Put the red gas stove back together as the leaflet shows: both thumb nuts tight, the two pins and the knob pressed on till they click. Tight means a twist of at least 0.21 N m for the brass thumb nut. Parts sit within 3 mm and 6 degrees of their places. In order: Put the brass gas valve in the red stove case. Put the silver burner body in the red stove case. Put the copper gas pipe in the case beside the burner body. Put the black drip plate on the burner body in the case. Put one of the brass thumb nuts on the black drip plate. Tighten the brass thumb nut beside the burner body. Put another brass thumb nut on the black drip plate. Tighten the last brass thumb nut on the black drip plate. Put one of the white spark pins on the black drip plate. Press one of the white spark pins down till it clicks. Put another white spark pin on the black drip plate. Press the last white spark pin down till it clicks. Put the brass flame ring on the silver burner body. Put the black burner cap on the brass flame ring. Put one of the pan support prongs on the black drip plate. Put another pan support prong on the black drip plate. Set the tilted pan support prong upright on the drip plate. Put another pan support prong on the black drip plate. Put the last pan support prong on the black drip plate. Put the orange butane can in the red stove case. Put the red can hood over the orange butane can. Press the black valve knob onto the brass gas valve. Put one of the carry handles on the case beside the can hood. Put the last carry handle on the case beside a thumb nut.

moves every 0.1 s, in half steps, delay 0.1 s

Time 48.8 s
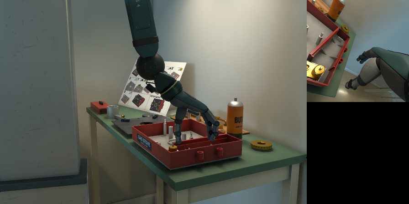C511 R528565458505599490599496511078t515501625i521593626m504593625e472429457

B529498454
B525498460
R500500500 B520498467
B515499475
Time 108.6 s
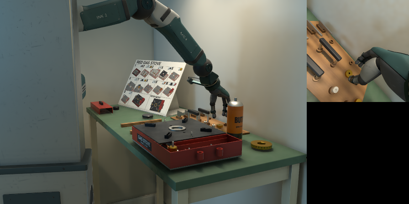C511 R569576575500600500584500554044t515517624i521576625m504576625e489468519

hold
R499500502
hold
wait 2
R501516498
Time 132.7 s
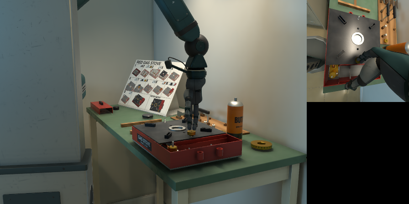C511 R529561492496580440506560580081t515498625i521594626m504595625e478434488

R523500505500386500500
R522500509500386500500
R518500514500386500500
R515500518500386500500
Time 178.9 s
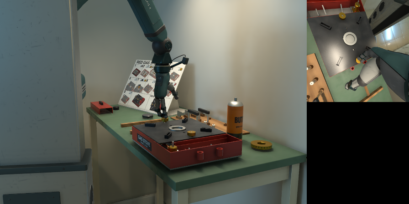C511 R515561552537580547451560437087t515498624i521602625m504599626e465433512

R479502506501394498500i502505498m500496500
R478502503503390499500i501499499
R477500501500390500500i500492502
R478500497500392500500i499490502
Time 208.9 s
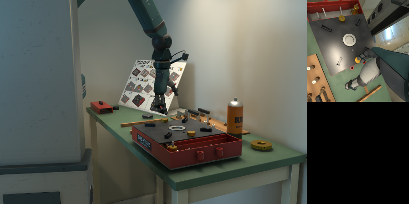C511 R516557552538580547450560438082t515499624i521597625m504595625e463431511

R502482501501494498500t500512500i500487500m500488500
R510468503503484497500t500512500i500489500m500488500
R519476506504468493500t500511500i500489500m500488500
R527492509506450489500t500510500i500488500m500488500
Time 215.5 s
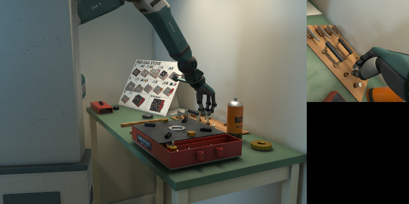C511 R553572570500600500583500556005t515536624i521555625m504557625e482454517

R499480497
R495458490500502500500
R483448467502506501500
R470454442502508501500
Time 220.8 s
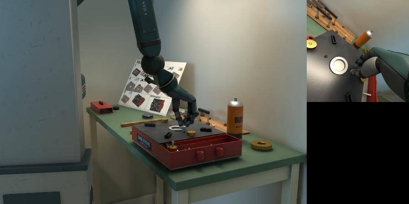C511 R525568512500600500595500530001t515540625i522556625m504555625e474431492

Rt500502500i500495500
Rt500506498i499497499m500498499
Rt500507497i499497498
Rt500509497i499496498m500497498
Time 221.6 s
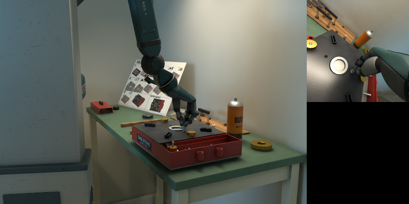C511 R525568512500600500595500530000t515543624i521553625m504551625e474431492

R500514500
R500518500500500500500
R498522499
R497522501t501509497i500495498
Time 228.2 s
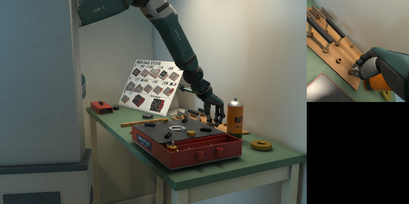C511 R559579556500600500587500549005t516537624i522557625m504555626e487457512

R500466500i499496499
R500470500
R500484500
R500494500
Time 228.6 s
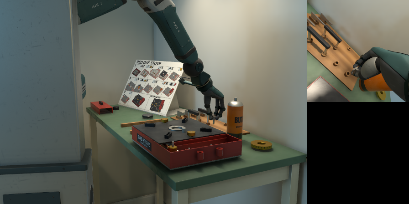C511 R559573556500600500587500549005t516537624i521558625m505555625e485453511

hold
hold
R498478499t500507498i500495498
R492454498t500508498
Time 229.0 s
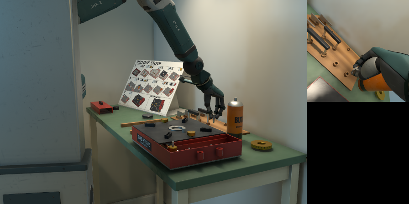C511 R559572556500600500587500549005t516537624i521558625m505555625e485452511

R475436488
R455432477
R431448467501502503500t500509497i499495498m500496498
R414474460501502503500t500510497i499494498
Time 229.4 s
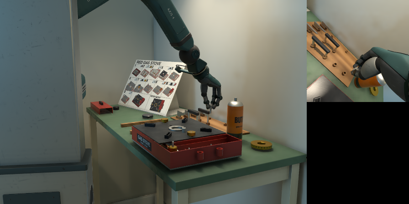C511 R552559553501600500587499548005t516537624i521557625m505555625e476438506

R407490455
R405498455502502501500
R405502455t500509497
R407504455
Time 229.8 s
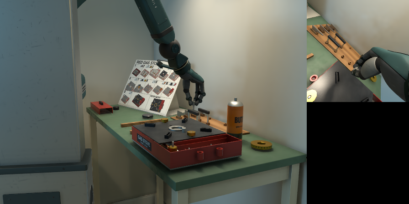C511 R532556543500600502588499547004t516537624i521558625m504555625e466428501

R416520460501500503500
R430538469
R457546482
R482544492499500502500
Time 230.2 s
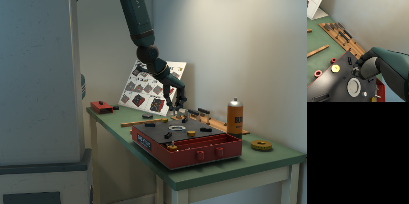C511 R515562535500600503588499547004t516537624i521557625m504555625e466428501

R494526498
R500508500
hold
hold
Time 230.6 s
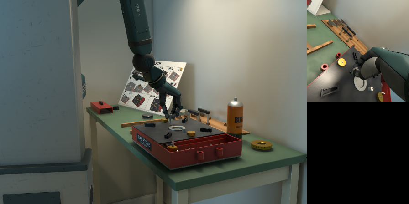C511 R514566534499600503588499547004t516537624i521557625m504555625e468430503

R500506500499496497500
R498514499497494497500
R498518499
R500518500
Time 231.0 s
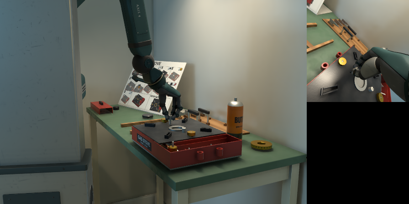C511 R514568534501600501587499549004t516537624i521557625m504555625e470432504

R500518500
R500520500
R498516499
hold
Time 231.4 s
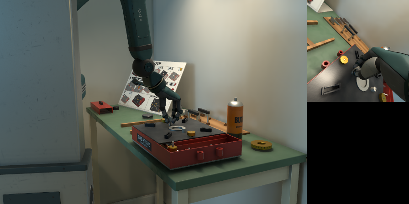C511 R514572534500600501587499549000t516541623i521554624m504554625e472434505

hold
hold
Rt500503499i500499499m500499499
Rt500499500i500499500m500499500
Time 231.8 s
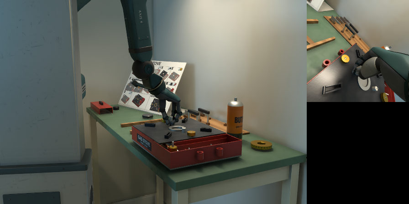C511 R514572534501600501587499549000t516541623i521554624m504554625e472434505

Rt500498500i500502500m500502500
Rt500496500i500504500m500504500
Rt500492500i500509500m500510500
Rt500491501i500509501m500510500
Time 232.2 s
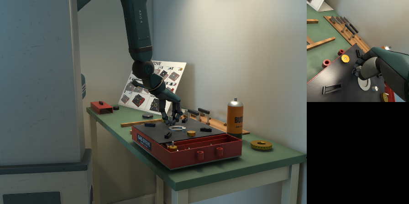C511 R514572534501600501587499549004t516538623i521557624m504557625e472434505

Rt499493501i500506501m500506500
Rm500502501
Ri500501501
Rt500499500
R500494500
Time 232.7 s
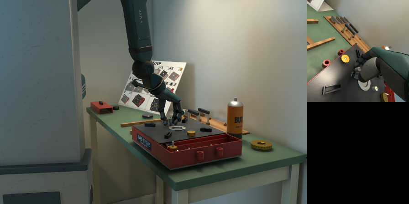C511 R514572534501600501587499549020t515530624i521565625m504565626e472434505

R502484501
R501478503
R503476503497498501500
R503482503
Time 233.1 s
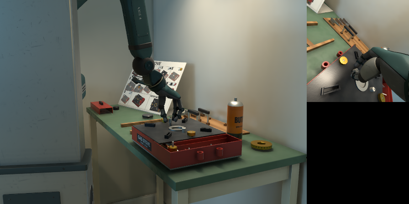C511 R514568535500600501587499550021t515529624i521565626m504565626e469431504

R502492501497498501500
hold
hold
hold
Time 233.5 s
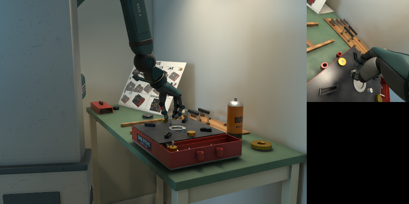C511 R515567535500600500586500550021t515529624i521565626m504565626e468430503

Rt500504501i500494500m500494500
hold
Rt500504500i500494499m500494499
Rt500506500i500494500m500494500
Rt500506500i500495500m500495500
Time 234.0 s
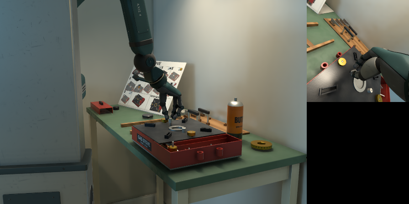C511 R515567535500600500586500550009t515534625i521558625m504558625e468430503

Rt500505500i500495500m500495500
Rt500502499i500498499m500499499
Rt500507497i500496498m500497498
hold
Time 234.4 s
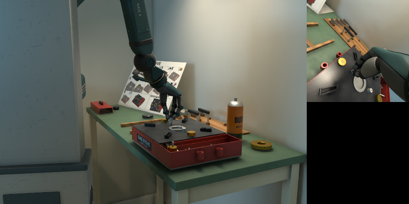C511 R515567535500600500586500550003t515537625i521554625m504555626e468430503

Rt500507498i500496499m500496499
Rt500504499
hold
Rt500505499
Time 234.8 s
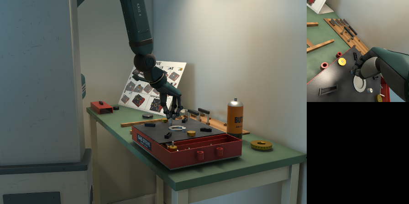C511 R515567535500600500586500550000t516540624i521551624m504554626e468430503

R500504500t500506498
R500510500t500507498i499497499
R500514500t500507498i499496499m501496498
R499516502t500508497i499495498
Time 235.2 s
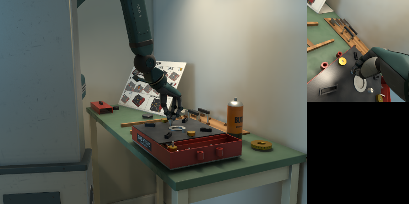C511 R515568535500600500586500550000t516542623i521551625m504555626e469431504

R500516500t500509497
R498518499i500494497m500495497
R498516499t501511496i500493497
R500512500
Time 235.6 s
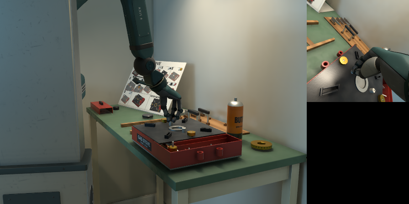C511 R515570535500600500586500551000t516542623i521551624m504554625e471433505

Rt500513495i499492497m501494498
hold
Rt501514494i499491496m501494497
R500498500t501515494i499490496
R500480500t501516493i499489495m500493497
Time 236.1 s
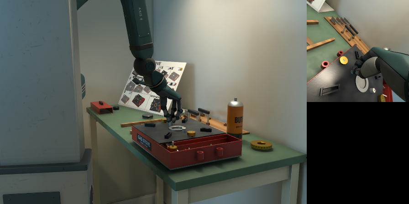C511 R514570535500600500586500550000t517542623i522551625m504554625e470433504

R500462500t501517492
R498452499t502516493i498488495m500495498
R499462502t502516493i497488494
R501482503t503517493i497487494m500496498
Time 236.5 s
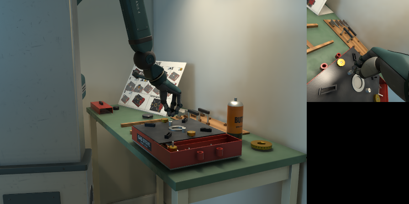C511 R514563534500600500586500550000t515545622i523551625m504549624e466428502

Rt503518492i498486493
Rt504519491i499485493m501495497
Rt504520491i500484493
R501488498t504514494i501487495m500500499
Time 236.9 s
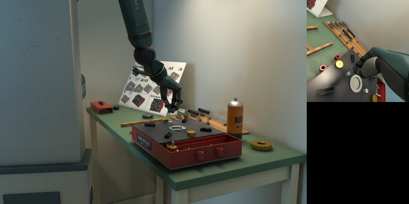C511 R515561535500600500586500550000t514545622i518552625m504549624e464426501

R503464499t502490502i504506501m499515503
R518444495500504500500t501461504i503533503m499535504
R542434488500508500500t501454502i501540501m500544501
R569444482500512500500t500462499i501531500
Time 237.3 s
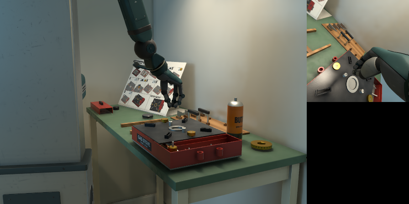C511 R517552534500600500587500549035t515523627i520572628m503574628e457421496

R592468475500514500500i501519497m501517498
R603490472500516500500i501509498
R606498471500516500500
R607500469500514500500
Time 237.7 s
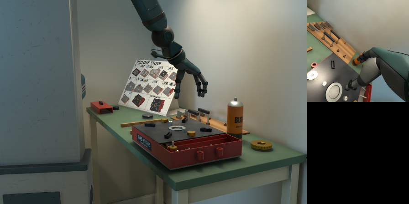C511 R537546530499600500592501539087t515495624i521597626m504598626e464424493

R607500469499512497500
R605500469499512497500
R605500469501512498500
R607500469501510498500
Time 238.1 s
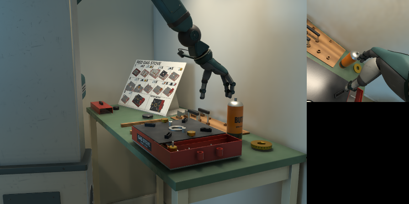C511 R557546524499600500595501531089t515495624i521598625m504598626e473430493

R607500469501510498500
R602508470501510498500
R598524471501508498500
R581550476499506497500
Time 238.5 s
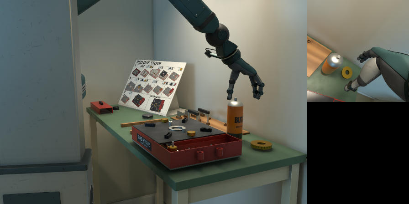C511 R583547518499600500597501523089t515495624i521598625m504598626e488445491

R556580484
R528596492
R509602497
R501590498
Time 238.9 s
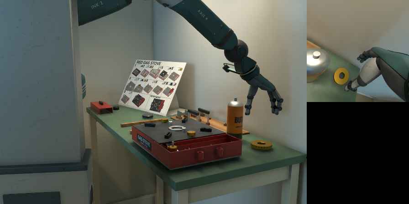C511 R593565515499600500598501521089t515495624i521598625m504598626e497461491

R498568499
R500542500
R499518502
hold
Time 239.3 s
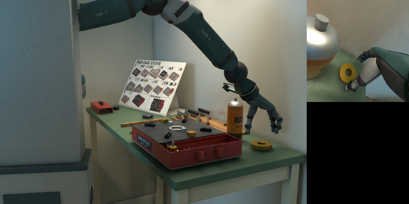C511 R593578515500600500598500521089t515495624i521598625m504598626e500468492

hold
hold
R502514501
R501530503
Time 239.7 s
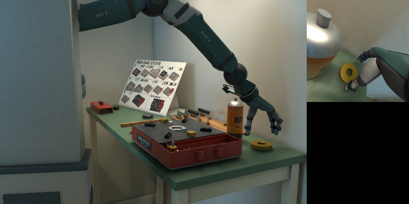C511 R593578515500600500598500521089t515495624i521598625m504598626e500468492

R501538503
R501536503
R500530500
R500524500
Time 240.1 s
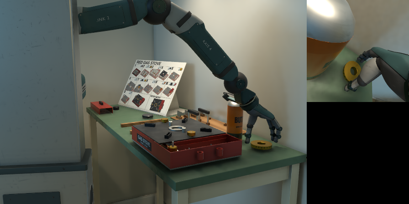C511 R594586515500600500598500521089t515495624i521598625m504598626e502475492

R500516500
hold
hold
hold
Rt501506500i500495500m500496500
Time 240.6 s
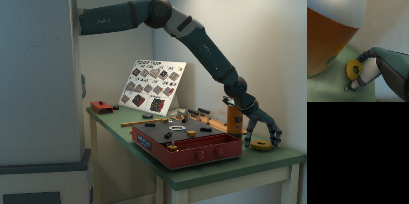C511 R594588515500600500598500521088t515495624i521598625m504598626e502477492

hold
Rt500505500i500495500m500496500
Rt500505500i500495500m500495500
Rt500506500i500495500
Ri500495500m500495500
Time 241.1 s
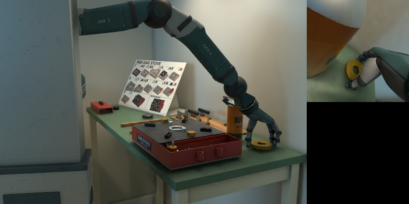C511 R594588515500600500598500521074t515503624i521590625m504592626e502477492

Rt500505500i500495500m500495500
Rt500505500i501500500m500495500
Rt499500500i500501500m500495500
Rt500504500i500497500m500499499
